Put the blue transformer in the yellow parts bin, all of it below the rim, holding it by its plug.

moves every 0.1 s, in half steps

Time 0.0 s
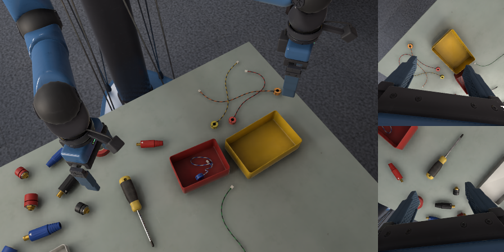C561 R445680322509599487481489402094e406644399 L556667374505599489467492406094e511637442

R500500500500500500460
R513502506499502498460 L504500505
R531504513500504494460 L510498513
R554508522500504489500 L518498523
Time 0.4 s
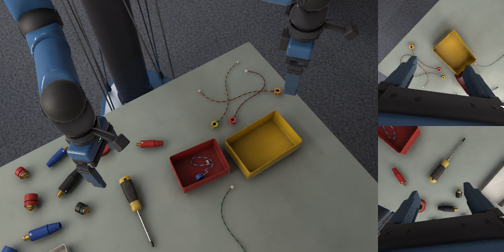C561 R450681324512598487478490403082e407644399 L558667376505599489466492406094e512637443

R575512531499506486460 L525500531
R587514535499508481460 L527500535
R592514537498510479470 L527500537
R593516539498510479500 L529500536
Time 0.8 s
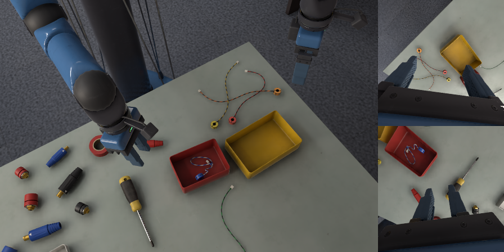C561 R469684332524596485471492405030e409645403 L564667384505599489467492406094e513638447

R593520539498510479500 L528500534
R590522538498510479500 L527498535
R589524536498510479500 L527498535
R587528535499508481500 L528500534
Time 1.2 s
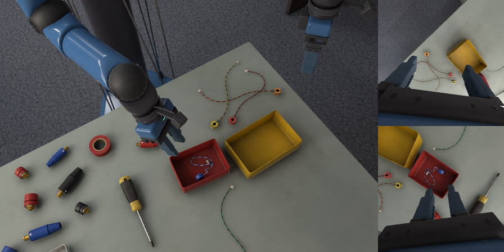C561 R489689340536591481463496407030e411645406 L570667391505599489466491406094e515639450

R582532534499508481500 L529500536
R567528527500508483500 L525500531
R546520518499506487500 L518500523
R525512509499502492500 L510500513
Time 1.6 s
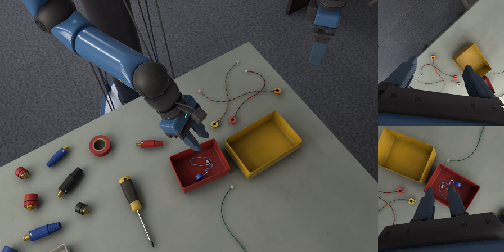C561 R502695345544587479458500409030e413645407 L575667397505599489466491406094e516639452

hold
hold
hold
R500500500
hold
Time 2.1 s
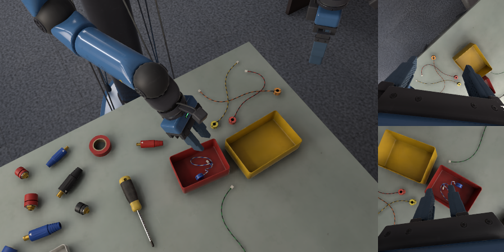C561 R503695345545587479458500409030e414645407 L575667398505599489466492406094e516639452

R500510500e500512500 L501510502e500512500
R500528500e500528500 L500528500e500530500
R500542500e500540500 L498542501e498540501
R500544500e500542500 L500544500e498542501
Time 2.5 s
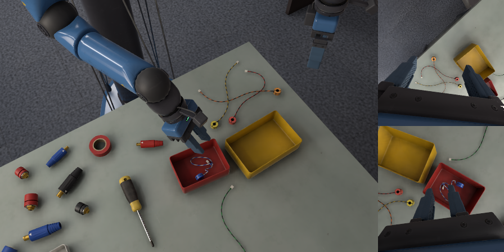C561 R503701346545587479458500409030e414650407 L575673398505599489467492406094e516645453

R500540500e500542500 L500540500e500540500
R500530500e500538500 L500530500e502536499
R500514500e500522500 L500514500e502520499
hold
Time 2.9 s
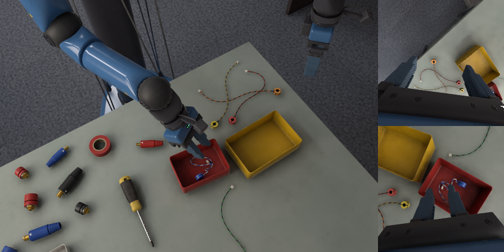C561 R503708345545587479458500409030e414658407 L575680398505599489467492406094e517652452

hold
hold
hold
R509516496500500500484
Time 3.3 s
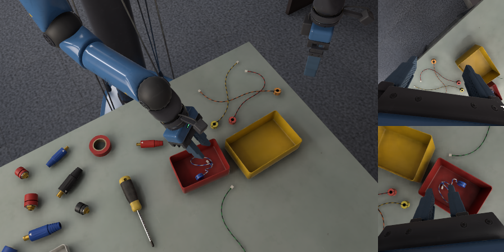C561 R503708345545587479458500409030e414657407 L575679398505599489467492406094e516652452

R519534493
R522540489
R520540490
R515532494
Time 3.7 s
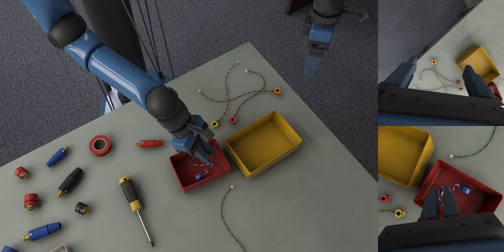C561 R507716343545587479458500409014e418656404 L575680398505599489467492406094e516652452

R507526497
R504522499
R500520500
R498512501
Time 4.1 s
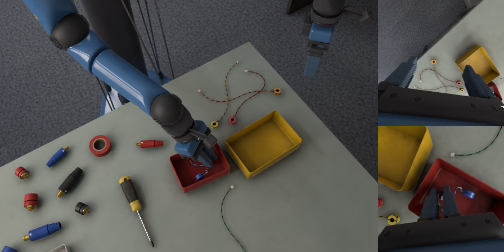C561 R508722343545587479458500409014e420655403 L575680398505599489467492406094e516652452

hold
R500500500
R500500500500500500486
hold
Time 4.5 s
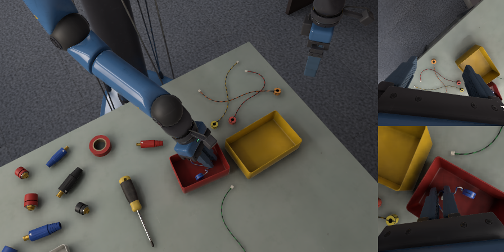C561 R508722343545587479458500409014e420655403 L575680398505599489467492406094e516652452

hold
hold
hold
hold
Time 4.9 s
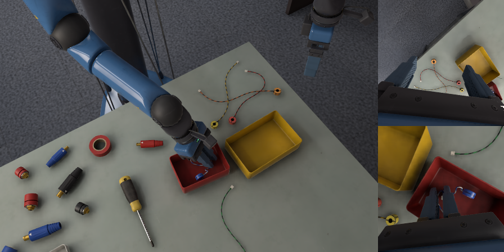C561 R508722343545587479458500409012e420655403 L575680398505599489467492406094e516652452

hold
hold
hold
hold
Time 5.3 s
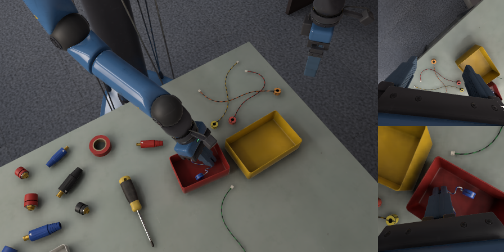C561 R508722343545587479458500409004e420655403 L575680398505599489467492406094e516652452

R500474500
R499446498
R493426494
R489412487499500498500
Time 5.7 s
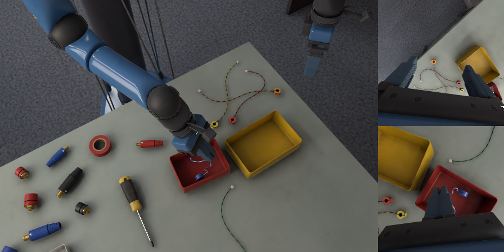C561 R507709342546586479458500409004e418656404 L575680398505599489467492406094e517652452

R481406479497500493500
R474406474495498487500
R471408471493496483500
R472408468493496483500
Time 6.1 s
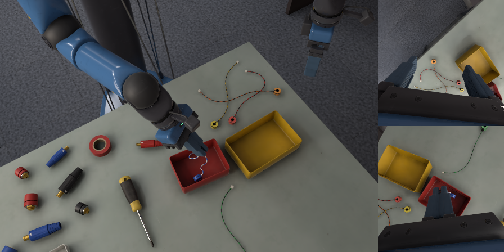C561 R502689336555580476460500408004e414657405 L575680398505599489467492406094e517652452

R473406470493496483500
R477406475494498485500
R484404481494498491500
R491402488
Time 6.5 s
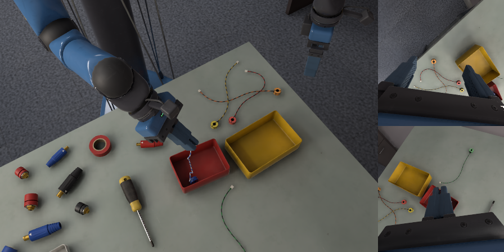C561 R497667331562574474462500408004e413657402 L575680398505599489467492406094e517652452

R496402495500500500500
R499402498
R502404499
R502414499
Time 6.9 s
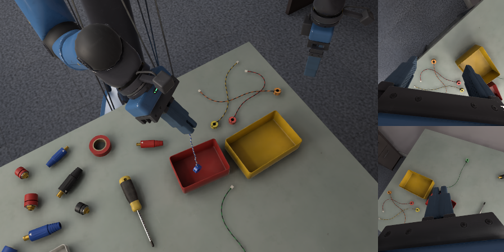C561 R497646331562574474462500408004e419653394 L575680398505599489467492406094e517652452

R500434500
R500456500
R500478500
R500492500
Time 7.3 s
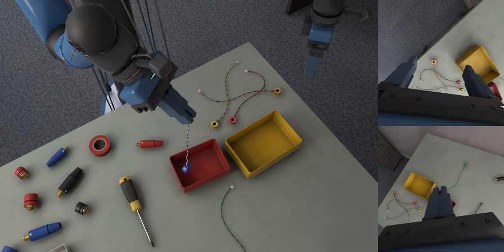C561 R497638331562574474462500408004e423650390 L575680398505599489467492406094e516652452

hold
hold
hold
hold
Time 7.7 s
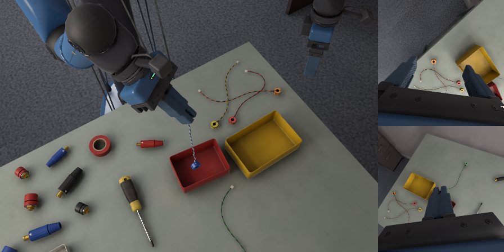C561 R497638331562574474462500408004e423650389 L575680398505599489467492406094e516652452

hold
hold
hold
hold
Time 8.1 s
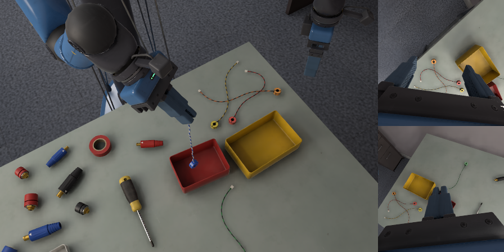C561 R497638331562574474462500408004e423650389 L575680398505599489467492406094e516652452

hold
hold
hold
hold
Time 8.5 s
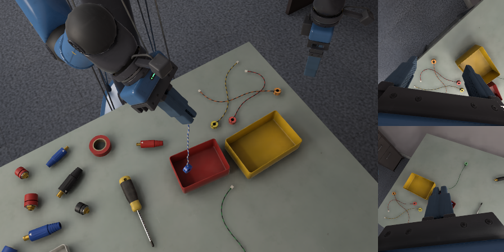C561 R497638331562574474462500408004e423650389 L575680398505599489467492406094e516652452

hold
hold
hold
hold
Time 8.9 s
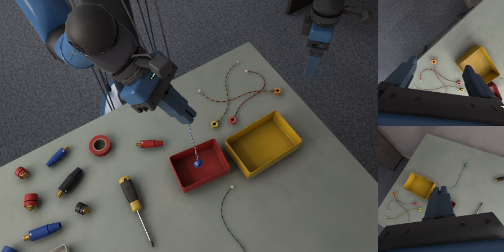C561 R497638331562574474462500408004e423650389 L575680398505599489467492406094e516652452

hold
hold
hold
hold
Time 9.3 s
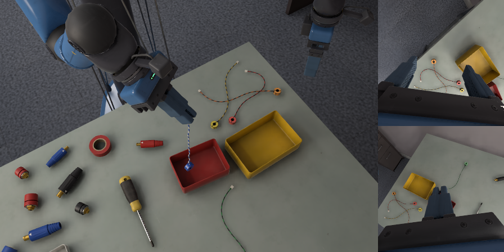C561 R497638331562574474462500408004e423650389 L575680398505599489467492406094e516652452

hold
hold
hold
hold
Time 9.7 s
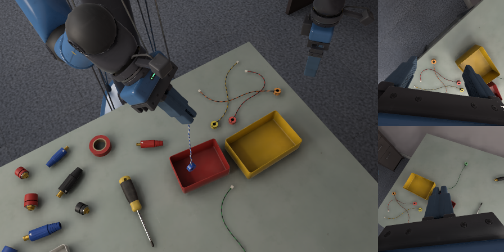C561 R497638331562574474462500408004e423650389 L575680398505599489467492406094e516652452

hold
hold
hold
hold
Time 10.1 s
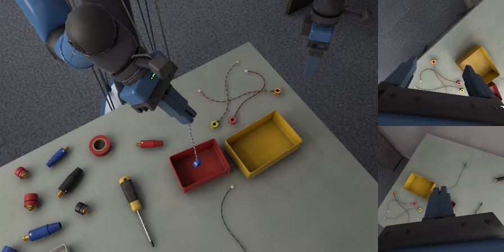C561 R497638331562574474462500408004e423650389 L575680398505599489467492406094e516652452

hold
hold
hold
hold
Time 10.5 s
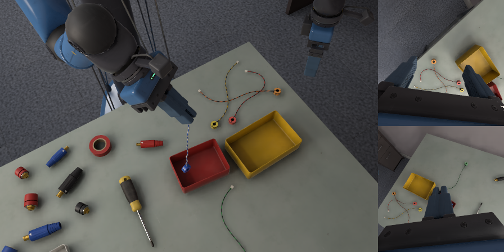C561 R497638331562574474462500408004e423650389 L575680398505599489467492406094e516652452

hold
hold
hold
hold
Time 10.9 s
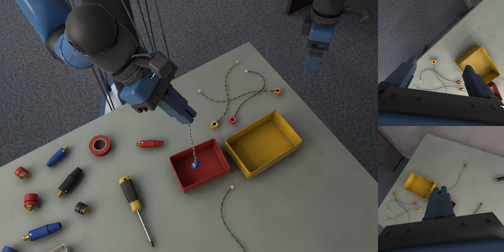C561 R497638331562574474462500408004e423650389 L575680398505599489467492406094e516652452

hold
hold
hold
hold
